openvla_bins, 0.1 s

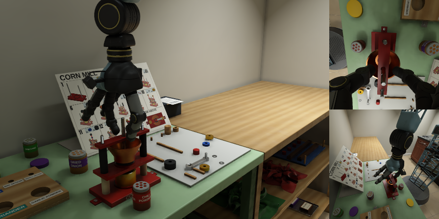R -108 51 766, 0 96 29, -72 -20 66, 37, tips 0 -31 176, 30 125 157, 0 29 178, -30 124 158. Camera 431, -1 -96 -28

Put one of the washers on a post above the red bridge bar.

128 128 128 128 128 128 63 128 128 128 128 128 128 128 128 128 128 128 128
